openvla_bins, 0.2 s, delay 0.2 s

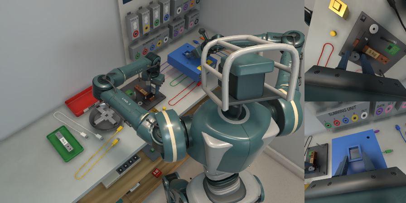R 210 -256 1301, -46 8 89, 73 -53 43, 41. L 6 -58 1284, 2 66 75, -88 -35 33, 35. Base. Camera 1003, -2 -65 -76

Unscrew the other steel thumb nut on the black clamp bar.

128 128 128 128 128 128 71 128 128 128 128 129 129 0 128 128 128
